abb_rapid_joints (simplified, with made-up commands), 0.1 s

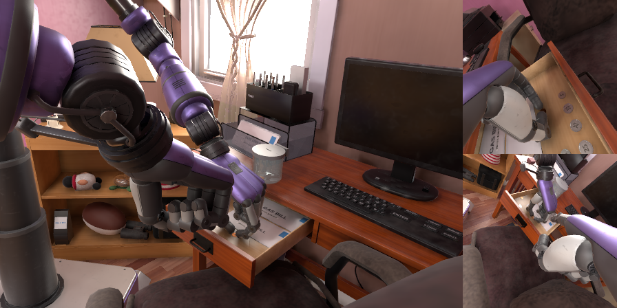R joints 51 59 -78 97 86 -41 -44, 658 -401 228, 5 -10 -99, 34 94 -8, 0, tips 57 136 165, 47 251 169, 9 70 112, -17 66 103, -39 66 96. L joints 41 10 -82 60 17 -30 44, 743 -24 2, 5 -3 -100, -84 54 -5, 0, tips 29 -64 195, 31 -100 197, 11 -76 119, -17 -71 107, -37 -71 96. Torso joints 696. Camera 792 -865 622, -8 92 -39, 99 11 4
T_ROB_R: MoveAbsJ [51.1,59.5,-78.4,96.7,86.5,-40.9,-43.7], v10, fine, tool0;
T_ROB_R: g_MoveTo 0.0;
T_ROB_R: Set_thumb [57.0,136.4,165.2];
T_ROB_R: Set_index [47.1,251.4,169.2];
T_ROB_R: Set_middle [9.3,70.1,112.1];
T_ROB_R: Set_ring [-17.3,65.7,102.5];
T_ROB_R: Set_little [-38.6,65.7,95.6];
T_ROB_L: MoveAbsJ [40.9,10.4,-82.2,59.5,16.8,-30.5,44.1], v10, fine, tool0;
T_ROB_L: g_MoveTo 0.0;
T_ROB_L: Set_thumb [29.2,-64.1,195.2];
T_ROB_L: Set_index [31.1,-99.5,197.2];
T_ROB_L: Set_middle [11.3,-75.7,119.2];
T_ROB_L: Set_ring [-17.2,-70.9,106.9];
T_ROB_L: Set_little [-37.1,-70.6,96.4];
Set_torso [696.0];

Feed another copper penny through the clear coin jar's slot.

T_ROB_R: MoveAbsJ [51.1,59.4,-78.4,96.6,86.5,-41.0,-43.7], v10, fine, tool0;
T_ROB_R: g_MoveTo 0.4;
T_ROB_R: Set_thumb [57.1,136.3,165.3];
T_ROB_R: Set_index [47.4,251.0,169.2];
T_ROB_R: Set_middle [9.3,70.2,112.0];
T_ROB_R: Set_ring [-17.4,65.7,102.3];
T_ROB_R: Set_little [-38.3,65.7,95.6];
T_ROB_L: MoveAbsJ [40.9,10.3,-82.3,59.1,16.8,-30.4,44.0], v30, fine, tool0;
T_ROB_L: Set_thumb [30.0,-66.3,194.7];
T_ROB_L: Set_index [31.2,-96.8,196.2];
T_ROB_L: Set_middle [11.3,-76.7,114.2];
T_ROB_L: Set_ring [-17.2,-71.9,101.9];
T_ROB_L: Set_little [-37.1,-71.6,92.4];
